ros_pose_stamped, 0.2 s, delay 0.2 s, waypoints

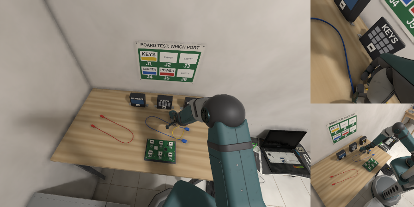R 452 418 -2, 5 -4 -100, 63 77 0, 4, tips 18 32 106, 18 60 107, 6 44 74. Base. Head 38 51. Camera 0 220 783, 50 39 -77, 61 -79 0
pose: {position: {x: 0.4521, y: 0.4179, z: -0.0023}, orientation: {x: 0.337, y: 0.941, z: -0.011, w: 0.030}}
gripper: {position: 0.0045}
thumb: {thumb_x: 0.0178, thumb_y: 0.0323, thumb_z: 0.1058}
index: {index_x: 0.0185, index_y: 0.0601, index_z: 0.1074}
middle: {middle_x: 0.0060, middle_y: 0.0435, middle_z: 0.0735}
base: {forward: 0.0000, left: 0.0000, turn_left: 0.000}
head: {pan: 0.662, tilt: 0.883}

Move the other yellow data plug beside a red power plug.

pose: {position: {x: 0.4556, y: 0.4151, z: -0.0030}, orientation: {x: 0.338, y: 0.940, z: -0.012, w: 0.031}}
gripper: {position: 0.0064}
thumb: {thumb_x: 0.0177, thumb_y: 0.0313, thumb_z: 0.1066}
index: {index_x: 0.0182, index_y: 0.0619, index_z: 0.1081}
middle: {middle_x: 0.0059, middle_y: 0.0438, middle_z: 0.0742}
head: {pan: 0.656, tilt: 0.882}
